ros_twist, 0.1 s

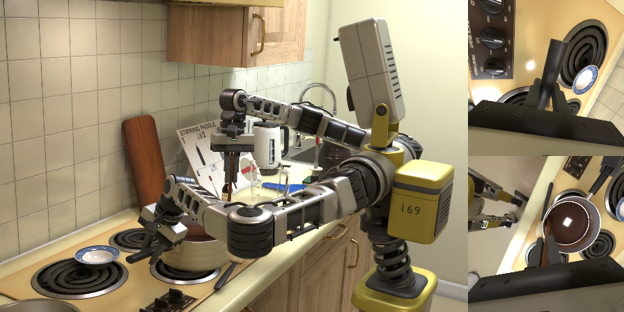R 397 151 247, -8 11 -99, 71 71 2, 9. L 465 402 93, 41 4 -91, 91 2 42, 23. Base. Camera -375 1341 673, 52 -81 -25, -83 -55 4

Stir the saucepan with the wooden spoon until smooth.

right_twist: {linear: {x: 0.032, y: 0.013, z: -0.009}, angular: {x: 0.21, y: -0.24, z: 0.00}}
right_gripper: {position: 0.000}
left_twist: {linear: {x: 0.000, y: 0.000, z: 0.000}, angular: {x: 0.00, y: 0.00, z: 0.00}}
left_gripper: {position: 0.017}
cmd_vel: {linear: {x: 0.000, y: 0.000}, angular: {z: 0.00}}
